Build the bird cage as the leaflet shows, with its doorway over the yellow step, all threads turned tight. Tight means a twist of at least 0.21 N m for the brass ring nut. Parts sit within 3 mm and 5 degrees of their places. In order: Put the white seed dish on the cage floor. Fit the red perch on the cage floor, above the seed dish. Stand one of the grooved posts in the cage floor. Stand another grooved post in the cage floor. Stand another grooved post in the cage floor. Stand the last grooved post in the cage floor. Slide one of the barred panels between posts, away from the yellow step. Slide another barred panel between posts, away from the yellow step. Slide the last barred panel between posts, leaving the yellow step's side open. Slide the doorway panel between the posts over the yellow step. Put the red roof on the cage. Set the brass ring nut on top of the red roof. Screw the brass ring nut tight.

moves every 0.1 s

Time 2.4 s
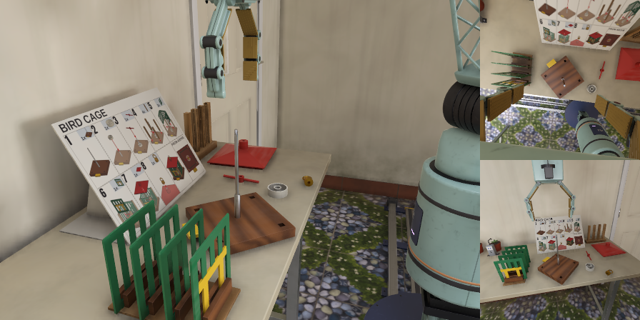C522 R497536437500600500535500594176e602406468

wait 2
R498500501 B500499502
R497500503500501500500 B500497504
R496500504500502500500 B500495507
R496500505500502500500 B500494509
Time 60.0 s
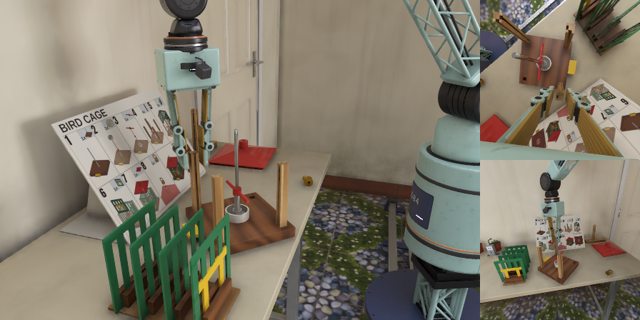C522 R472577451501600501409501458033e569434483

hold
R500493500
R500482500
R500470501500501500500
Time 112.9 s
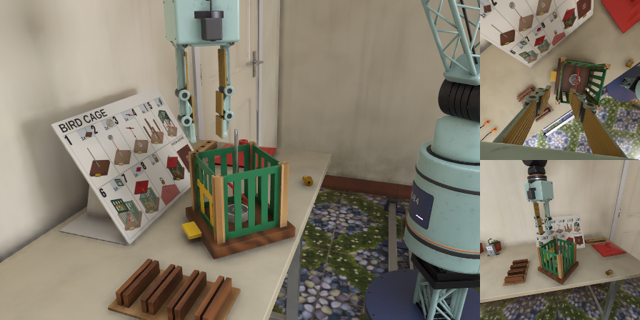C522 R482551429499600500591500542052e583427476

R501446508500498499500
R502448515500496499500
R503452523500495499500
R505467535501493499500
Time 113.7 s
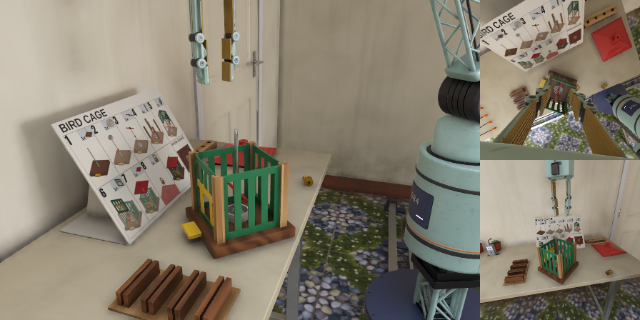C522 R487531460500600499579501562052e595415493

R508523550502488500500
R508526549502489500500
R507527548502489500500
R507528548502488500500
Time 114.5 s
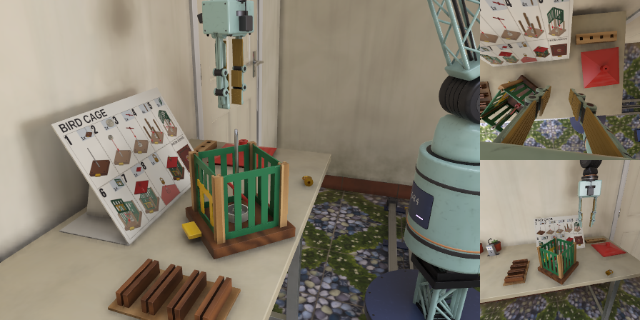C522 R494555502500600498552501585052e597413510

R507528547502489500500
R507529547502489500500
R507528547502488501500
R507529547502488500500
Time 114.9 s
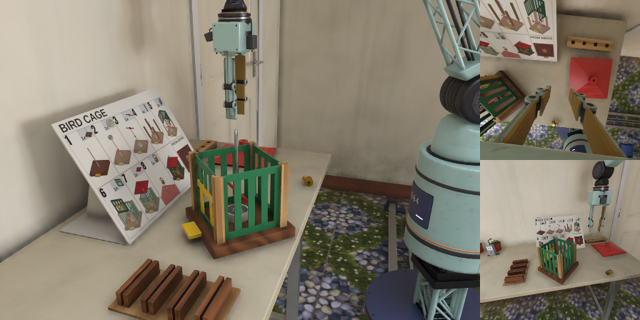C522 R497568522500600499536501593052e593414518

R508528547502489500500
R506529548502489500500
R507528547502489500500
R506527545502489501500
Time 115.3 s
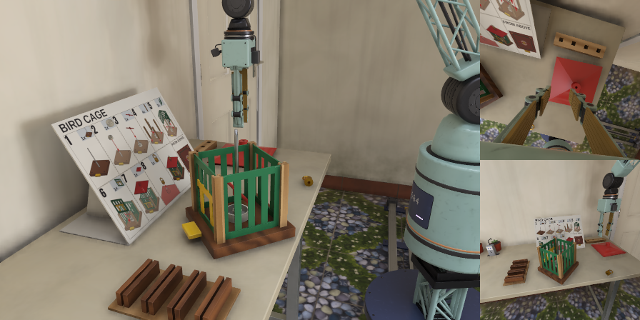C522 R500580542500600499520501598052e588418528

R507527542502490500500
R505525532502492500500
R502521519502495500500
R501514508
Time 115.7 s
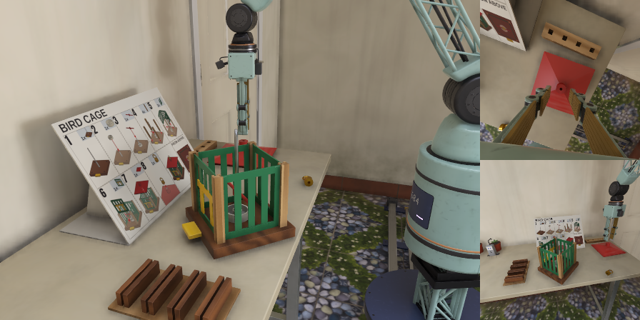C522 R502590554501600499510501600052e583422536

R500508503
hold
R500500500
hold
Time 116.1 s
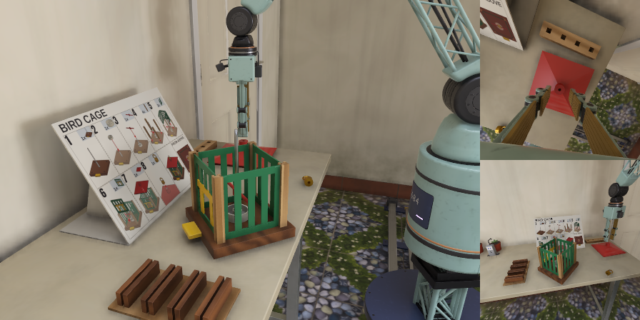C522 R502592555500600500510500600052e582422536

hold
hold
R499507499
R499515499
R499519500
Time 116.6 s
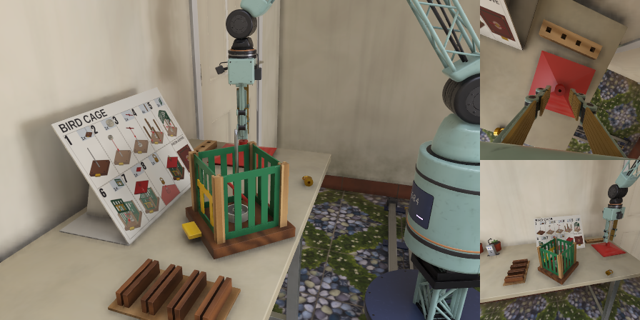C522 R502593555500600500510500600052e580424537

R500518500
R500516500
R500514500
R501508500
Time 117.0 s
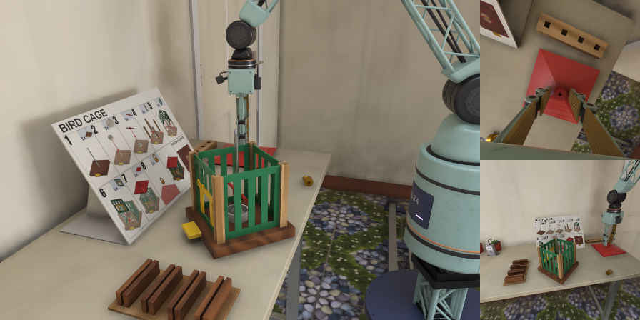C522 R502602555501600500510500600052e576427538

hold
hold
hold
R500500500500500500460
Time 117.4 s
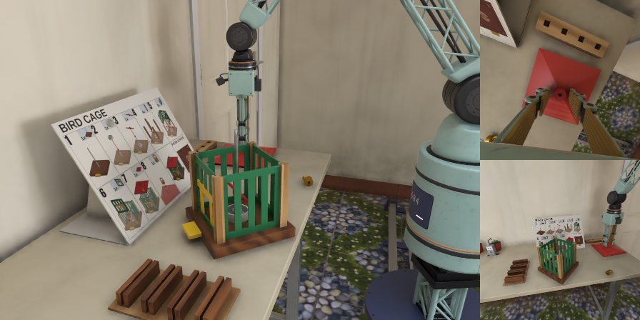C522 R502602555500600500510500600052e575427538

R500500500500500500460
R500500500500500500460
R500500500500500500460
hold
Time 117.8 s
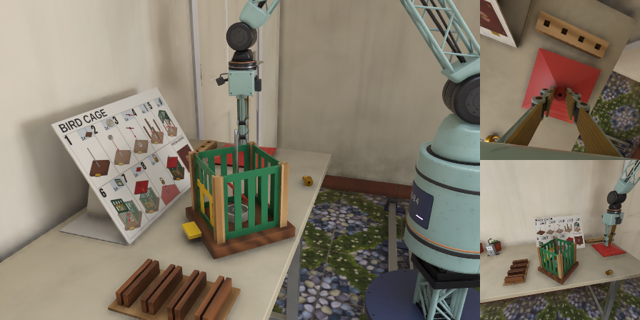C522 R502602555500600500510500600030e575427538

hold
R500498500
R500490499
R500479495500501500500
R499471484500505500500
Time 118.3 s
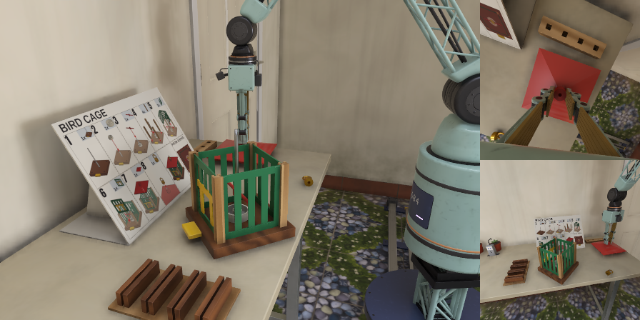C522 R502597553500600500512500599030e578425537

R499469472500508500500
R499468463500510500500
R498468459500512500500
R498468457499512500500
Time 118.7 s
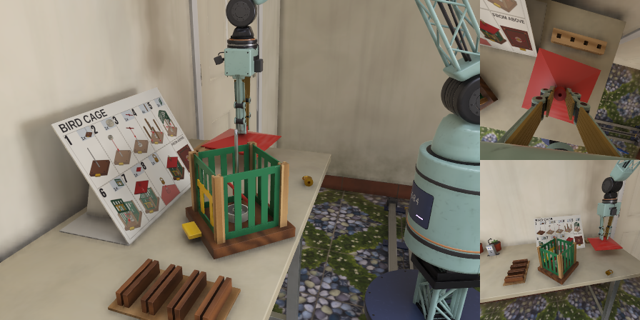C522 R501583537500600502528498596030e587419527

R498469457498512500500
R499469458498512499500
R498469458498512499500
R498469458498512500500
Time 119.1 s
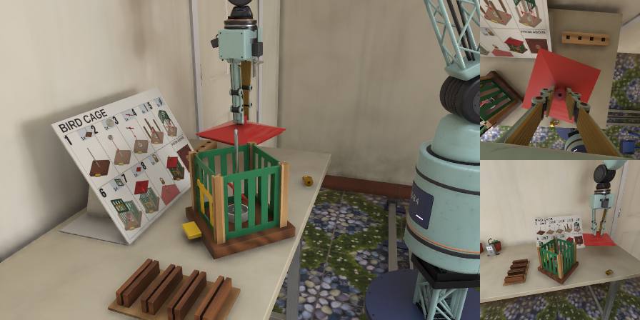C522 R500569519500600502545498589030e594414518

R499469458498512500500
R499469458498512500500
R498470458499512500500
R498469458499512500500
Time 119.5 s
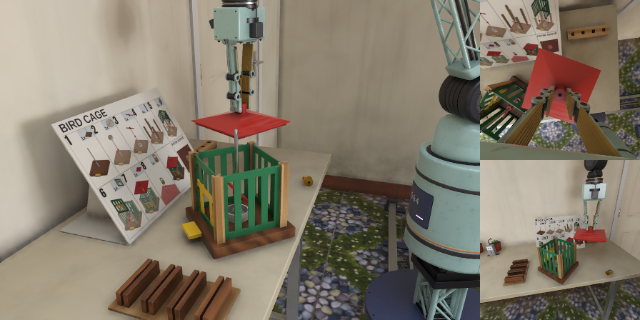C522 R500558503500600502559499581030e601411510

R498469458498512500500
R498469458498512500500
R498469458498512499500
R498472461498511499500
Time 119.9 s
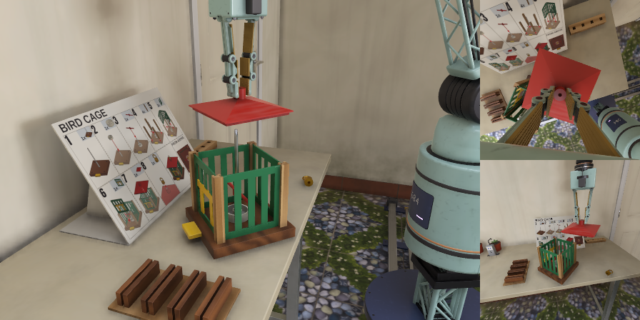C522 R499542482500600501574499567030e604410504

R498477466498509500500
R499488475499507500500
R499499485499505500500
R499505493
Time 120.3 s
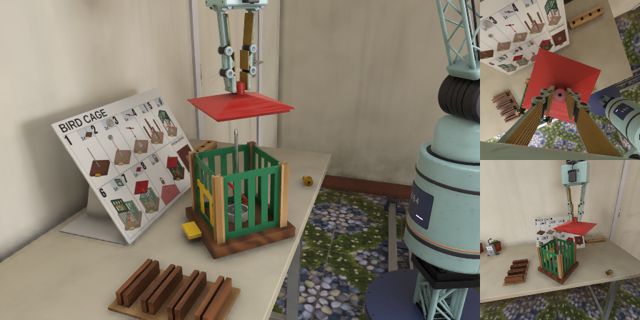C522 R498538473500600501580499560030e605410500

R500502498
hold
hold
hold
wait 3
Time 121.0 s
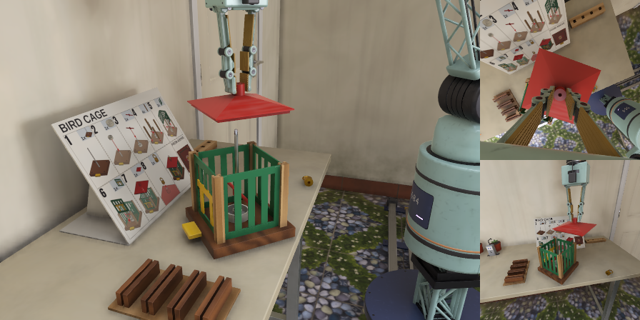C522 R498539472500600500580500560030e604410500

hold
R500499488
R499499474
R499500461
